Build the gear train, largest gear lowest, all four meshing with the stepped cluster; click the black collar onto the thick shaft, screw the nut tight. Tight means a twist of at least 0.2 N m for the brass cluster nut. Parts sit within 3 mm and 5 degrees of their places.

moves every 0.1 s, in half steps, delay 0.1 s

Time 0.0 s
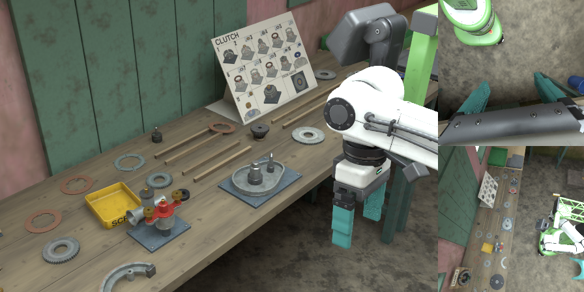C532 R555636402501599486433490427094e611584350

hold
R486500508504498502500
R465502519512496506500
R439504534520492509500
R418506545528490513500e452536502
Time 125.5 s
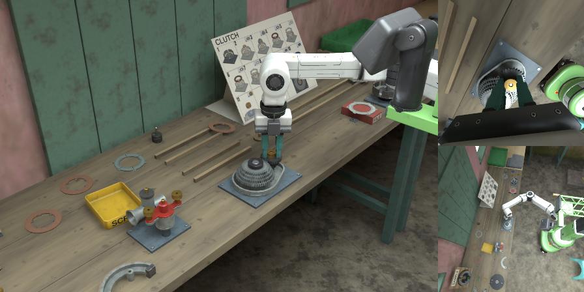C532 R534683532500600499599500487026e616622533

R500500500500614500500e502520496
R500500500500614500500
R500500500500606500500
R500500500500568500500
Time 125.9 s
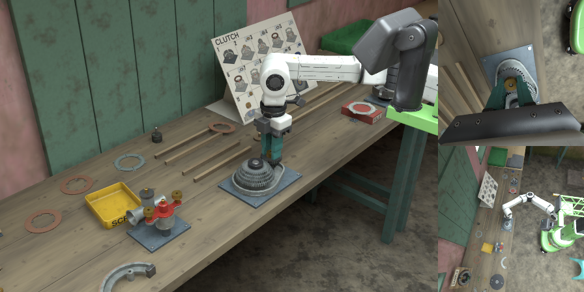C532 R534683532500600500557500418026e616625533

hold
R500500500500504500500
hold
R500500500500500500510
R500500500500500500507
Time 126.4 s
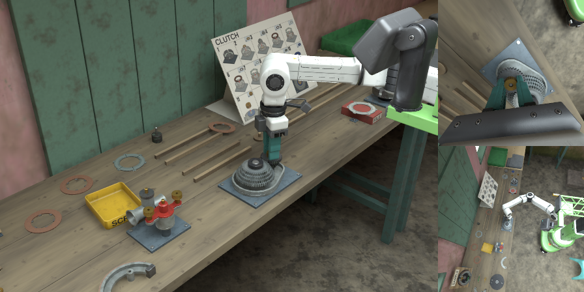C532 R534683532500600500529500404026e616626533

hold
hold
R502498498500492500500
R502498500500456500500
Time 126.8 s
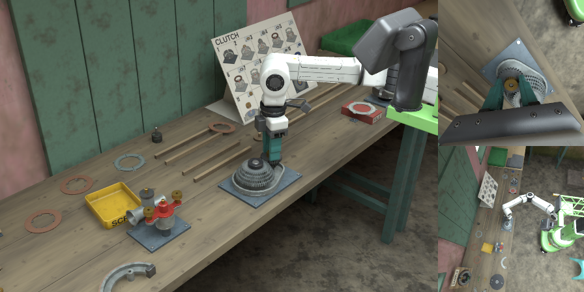C532 R534683532500600500529500404033e616626533

R500498500500416500500
R500500500500396500500
R500500500500392500500
R500498500500392500500
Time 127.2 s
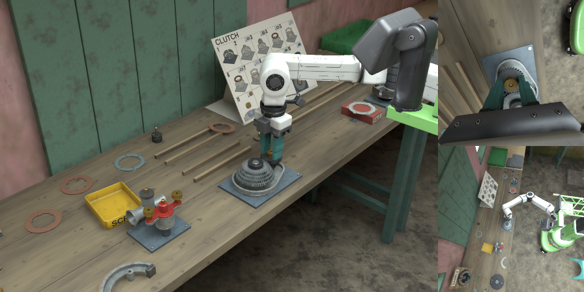C532 R534683532500600500572500431033e616624533

R500498500500392500500
R500500498500392500500
R500500500500392500500e498498500
R500500500500392500500
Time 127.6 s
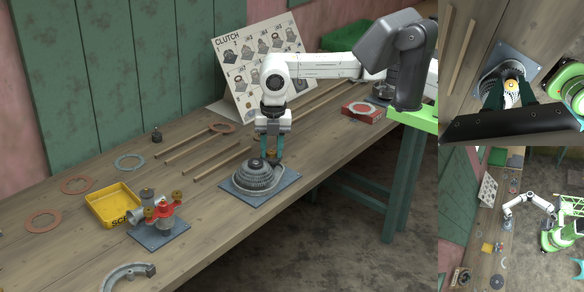C532 R534683532500600500600500503033e616620534

R500500500500392500500
R502498500500392500500
R502498500500392500500
R500500500500392500500
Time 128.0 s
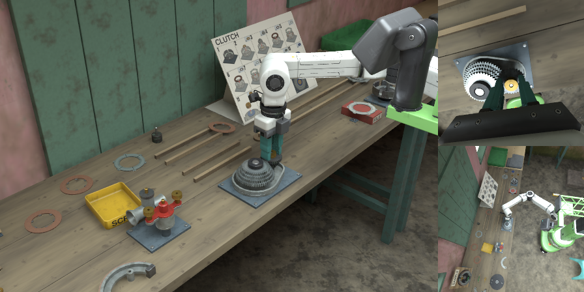C532 R534683532501600500568499574033e616619534

R500500500500392500500
R500498500500392500500
R500498500498392500500
R500500500498392500500
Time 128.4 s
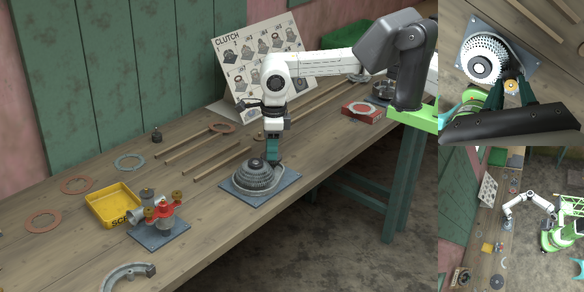C532 R534683532500600501495499600033e616616534

R500500500500392500500e500498500
R500498500500392500500
R500498500500392500500
R500500500500392500500
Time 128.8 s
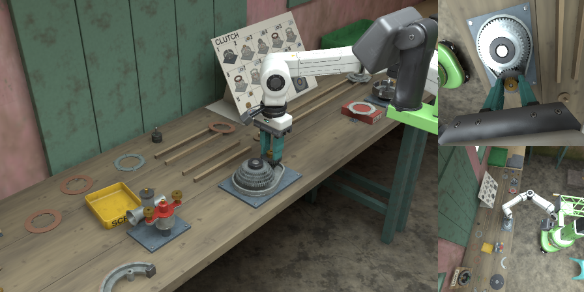C532 R534683532500600500425500566033e616615534

R500500498500390500500
R500500498500390500500
R500498500500392500500
R500498500500392500500e500502500
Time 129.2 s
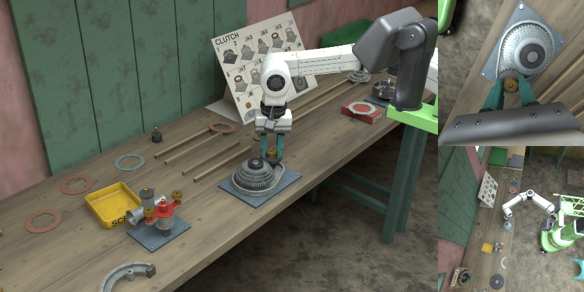C532 R534683532500600500400500492033e616613535

R500500500500400500500
R502500500500436500500
R502498500500476500500
hold
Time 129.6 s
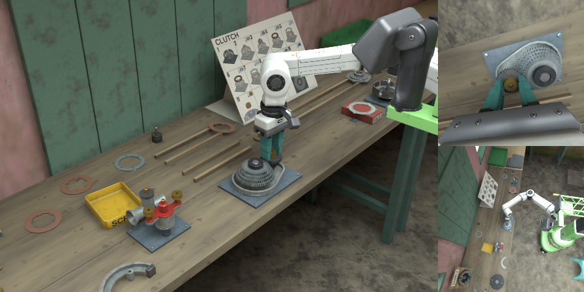C532 R534683532500600500426500433033e616613535

R500500500500500500467
hold
hold
hold
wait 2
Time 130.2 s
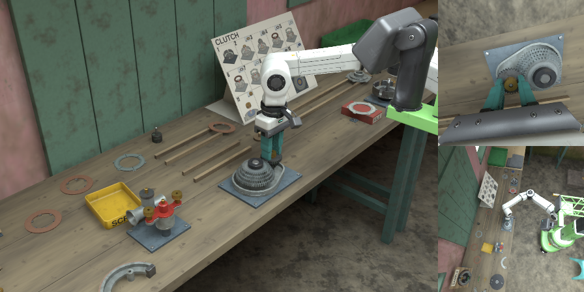C532 R534683532500600500427500431027e616613535

R500498500500508500500
R500498500500544500500
R500498500500582500500
R500498500500602500500
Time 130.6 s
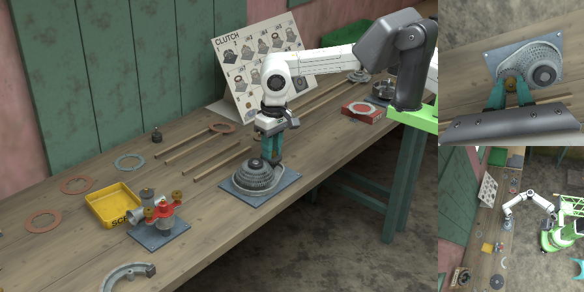C532 R534683532500600500419500441025e616613535

R500498500500606500500
R500498500500608500500
R500498500500608500500
R500498500500606500500e498514498
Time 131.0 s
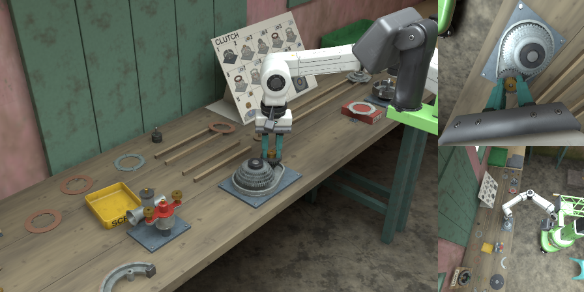C532 R534683532500600500401500514025e616614535

R500498500500606500500
R500498500500608500500
R500498500500608500500
R500498500500606500500
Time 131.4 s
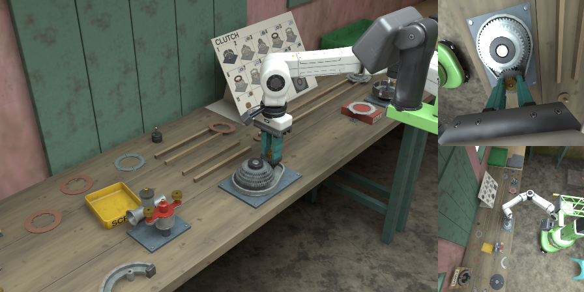C532 R534683532500600500440500580025e616616534

R500498500500606500500
R500498500500606500500
R500498500500606500500
R500498500500608500500
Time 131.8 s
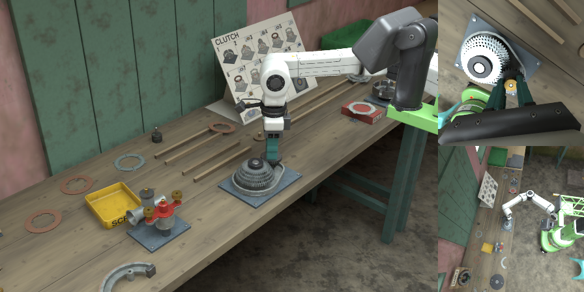C532 R534683532500600500513500599025e616617534

R500498500500608500500e500514498
R500498500500606500500
R500498500500606500500
R500498500500608500500
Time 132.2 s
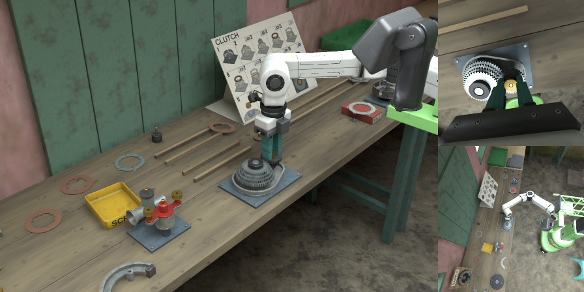C532 R534683532500600500579500561025e616619534

R500498500500602500500
R500498500500578500500
R500498500500552500500
R500498500500538500500
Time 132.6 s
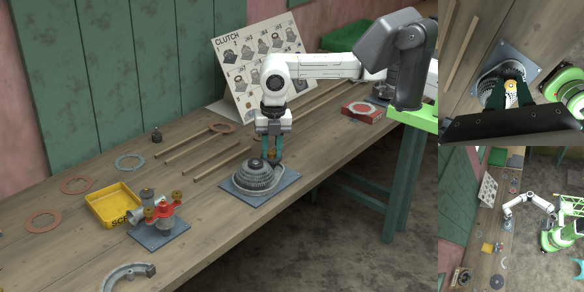C532 R534683532500600500600500495025e616621533

R500498500500534500500
R500498498500534500500
R500498498500534500500
R500498498500536500500
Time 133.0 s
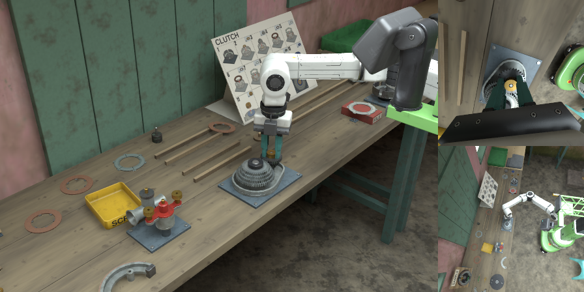C532 R534683532500600500595500469025e617622533

R500498500500536500500e500512498
R500500500500494500500
hold
hold
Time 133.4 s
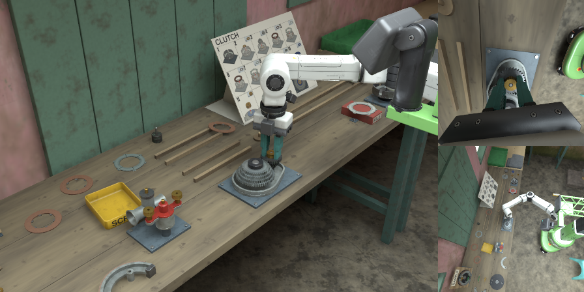C532 R534683532500600500590500456025e617623533

hold
hold
R500500500500508500500
R500500500500516500500
R500500500500516500500
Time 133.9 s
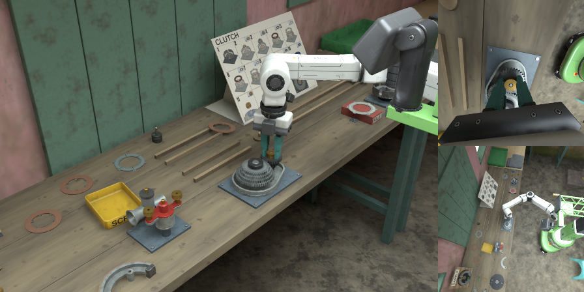C532 R534683532500600500591500458025e617623533

hold
hold
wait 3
R502500500
hold
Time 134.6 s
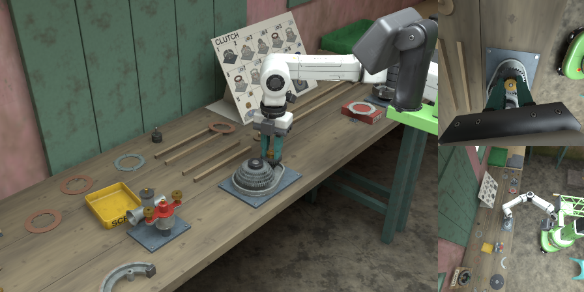C532 R534683532500600500588500453025e617623533

hold
R502500500500502500515
hold
hold
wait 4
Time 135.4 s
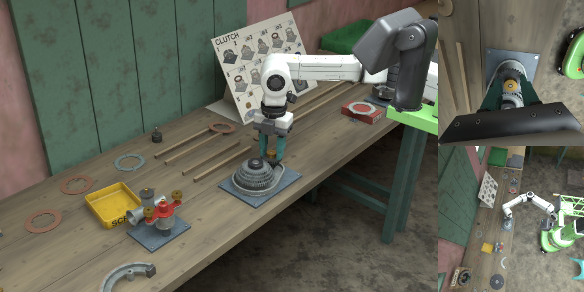C532 R534684532500600500588500453040e617623533

hold
R500486500
R500464500
R508440492
R521424479
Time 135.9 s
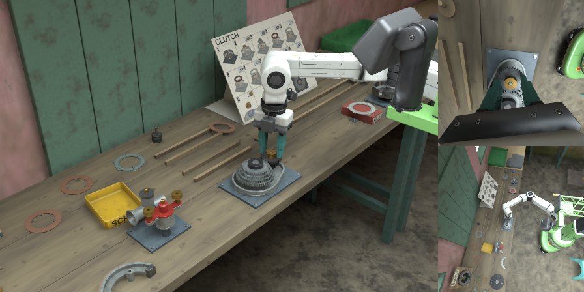C532 R534680532500600500588500453040e617621534

R537422467500500500530
R550432454
R558446446
R562454442
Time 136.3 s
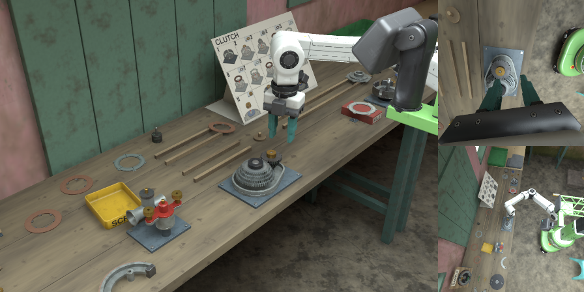C532 R541665525500600500588500452044e623614535

R556464448
R543474460
R525484475
R512492488e506480500
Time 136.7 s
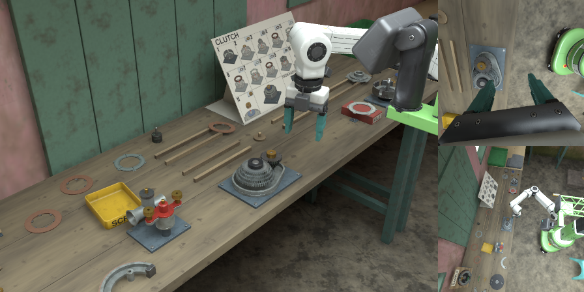C532 R553657515500600500588500452070e632611536

R504498494e506474502
Re502476504
R502500500
hold
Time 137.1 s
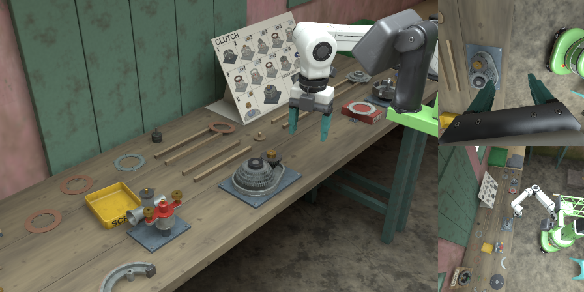C532 R554657513500600500588500452070e633607536

hold
hold
hold
hold
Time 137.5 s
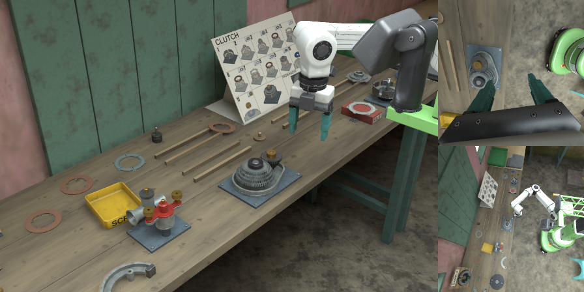C532 R554656513500600500588500452070e633606536

hold
hold
hold
hold
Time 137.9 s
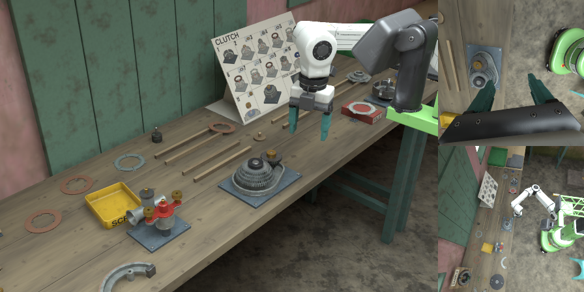C532 R554656513500600500588500452070e633606536

done
